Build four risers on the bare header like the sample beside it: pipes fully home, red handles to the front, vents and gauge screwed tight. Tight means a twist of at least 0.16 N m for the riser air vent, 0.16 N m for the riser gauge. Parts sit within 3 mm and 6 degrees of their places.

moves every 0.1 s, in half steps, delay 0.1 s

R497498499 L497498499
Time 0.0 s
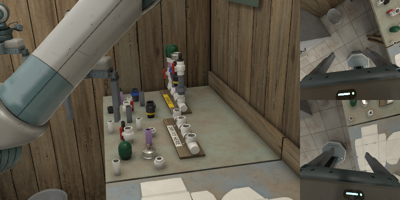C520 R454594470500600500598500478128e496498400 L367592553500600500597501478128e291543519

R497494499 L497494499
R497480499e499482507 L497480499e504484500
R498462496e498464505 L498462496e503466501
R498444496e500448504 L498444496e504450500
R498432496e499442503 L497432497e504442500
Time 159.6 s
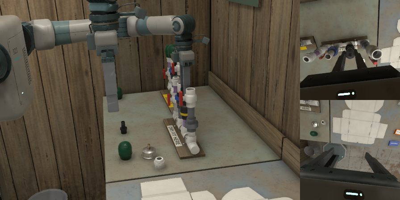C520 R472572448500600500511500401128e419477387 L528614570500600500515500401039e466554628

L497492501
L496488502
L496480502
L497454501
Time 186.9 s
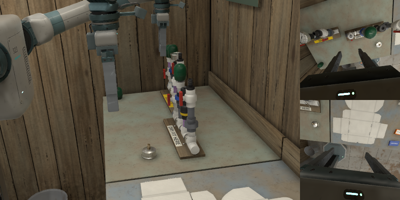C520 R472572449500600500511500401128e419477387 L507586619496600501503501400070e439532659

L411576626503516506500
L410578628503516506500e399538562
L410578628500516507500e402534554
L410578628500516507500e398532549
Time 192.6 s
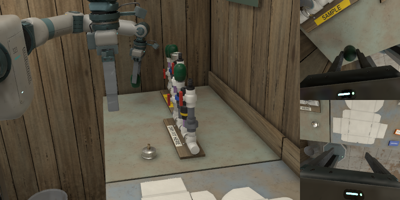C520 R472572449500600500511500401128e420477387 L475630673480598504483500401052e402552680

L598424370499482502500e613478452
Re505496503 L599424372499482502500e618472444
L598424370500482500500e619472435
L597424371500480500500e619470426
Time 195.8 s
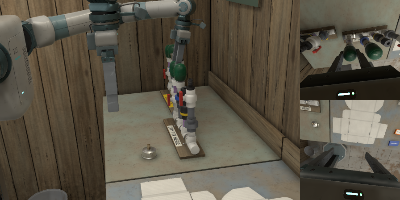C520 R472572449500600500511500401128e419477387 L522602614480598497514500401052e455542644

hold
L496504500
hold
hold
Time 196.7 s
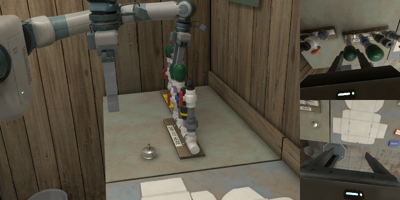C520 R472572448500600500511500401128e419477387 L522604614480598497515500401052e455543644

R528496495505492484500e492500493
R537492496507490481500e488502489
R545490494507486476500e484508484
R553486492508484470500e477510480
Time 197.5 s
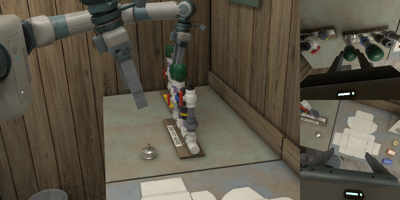C520 R488569446527596510528502404128e413480382 L522604614480598497515500401052e455543644

R580450489506466446500e459526467
R579440490502462441500e457530463
R576430493500460436500e457534463
R568422498498458432500e456538461
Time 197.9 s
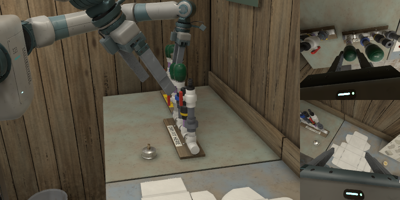C520 R502561444551583521546494411128e406484376 L522604614480598497515500401052e455543644

R559412502494454430500e456544461
R549406507490450425500e459548460
R534400513488448421500e460554461
R518396522485446418500e463560460
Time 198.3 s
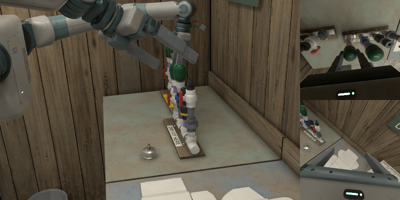C520 R512547444573558536561469427128e398491369 L522604614480598497515500401052e455543644

R498396531480446415500e466566459
R477398540478444411500e470572460
R453404549474442409500
R430414557473440406500
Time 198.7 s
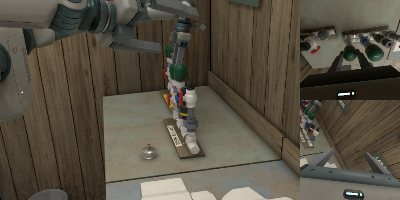C520 R512530449579525556556433451128e391500363 L522604614480598497515500401052e455543644

R407428564471438402500e490592462
R389444568470438400500
R373460568468440396500
R368478560468444396500
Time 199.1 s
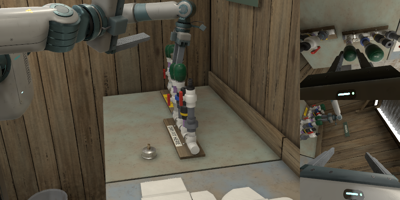C520 R497519459561497579522404480128e387514357 L522604614479598497515500401052e455543644

R373494551466450395500e516586479
R379510546466454395500e524586482
R383528543466456395500e531580486
R385544540467456398500e538578490
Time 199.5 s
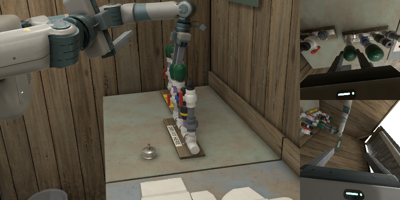C520 R477518467530486594465406497128e388528353 L522604614480598497515500401052e455543644

R388562537467456398500e545574494
R395576534468454399500e553572496
R402590529468452399500e559562502
R414602522467450400500
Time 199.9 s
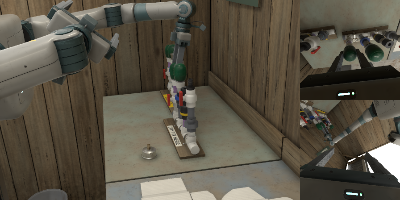C520 R459528473499496600419441497128e393540351 L522604614480598497515500401052e455543644

R426610513468448403500
R438614503468448408500e571544509
R452618495466446411500
R466620487467446414500
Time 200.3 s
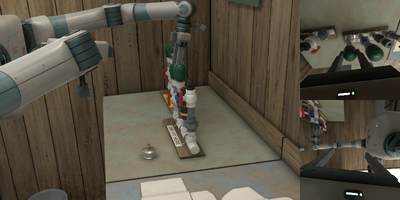C520 R447546475475520595403490476128e403548352 L522604614479598497515500401052e455543644

R481618480466444418500
R497614473466444423500e571500520 Le504504493
R511606465464446426500e568482518
R522602457461444427500e565468519
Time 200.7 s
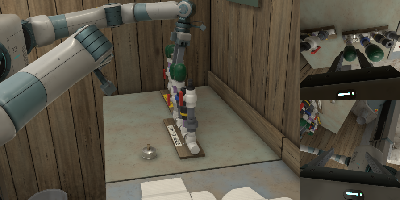C520 R444564472464549580418524448128e415554355 L522604614479598497515500401052e455542644

R534602446458440425500e569470521
R544592440456440428500e569472524
R553572440457446438500e561474526 Le506502494
R554554443461454447500e555478525
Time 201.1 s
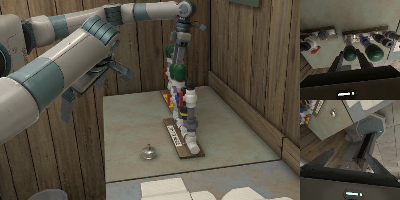C520 R450580463467577555451536421128e424550358 L522604614479598497515500401052e455543644

R554540446463458453500e549474524
R555528449464462458500e546472524
R554520450465464464500e543476522
R552512454468468468500e536474521
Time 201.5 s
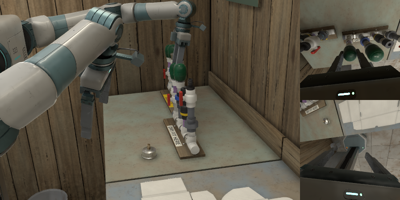C520 R459587454480593531481527406128e431546362 L522604614479598497515500401052e455542644

R550504457470472471500e531476518
R545498462473476475500e530478520
R541496466475480479500e525478517
R535494472478484483500
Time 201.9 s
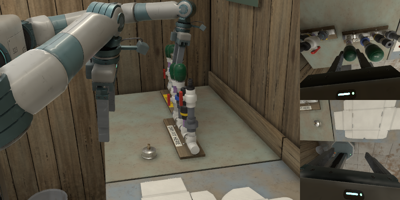C520 R468588447491599513500513401128e436542365 L522604614479598497515500401052e455542644

R527492477483486486500
R522492482485490489500
R514494487489492491500
R509496492
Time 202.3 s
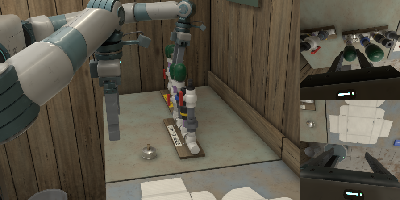C520 R473587443498600502508502400128e439539366 L522604614479598497515500401052e455542644

hold
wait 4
R496498502
R495496504
hold
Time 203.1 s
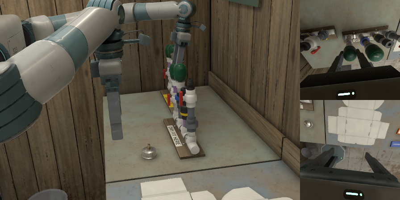C520 R474587442500600500510500400128e440539367 L522604614479598497515500401052e455542644

hold
hold
L496502502500500500525
hold
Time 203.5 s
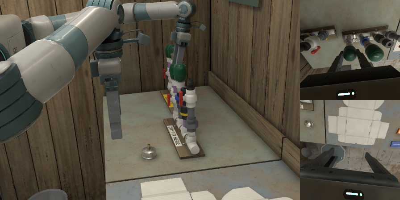C520 R473587442500600500510500400128e440539367 L522604614479598497515500401052e455542644

L496500502
L497494501
hold
L498492499
